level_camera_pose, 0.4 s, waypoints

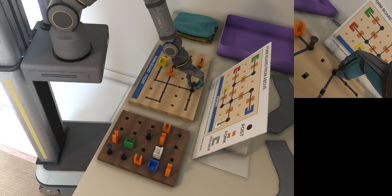R 237 758 736, 3 100 2, 96 -3 -29, 7, tips 11 29 105, 18 49 105, 3 48 105. Base. Camera 1573, 4 76 65, 100 -6 0
R559690434503600502596497471007t500500500i500500500m500500500 B500500500

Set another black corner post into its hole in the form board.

R559690434503600502596498471009t500499500i500502500m500502500
